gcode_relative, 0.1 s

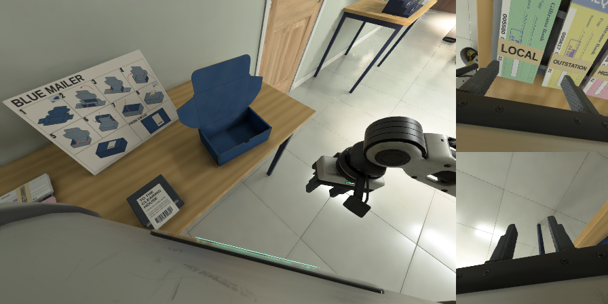R 300 -200 142, 0 0 -100, 0 100 0, 50. L -46 464 104, 0 0 -100, 57 82 0, 101. Base. Head 12 56. Camera 110 14 534, 55 12 -83, 21 -98 0

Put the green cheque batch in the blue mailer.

T2 G91 G1 X-11.0 Y-2.0 Z-10.7
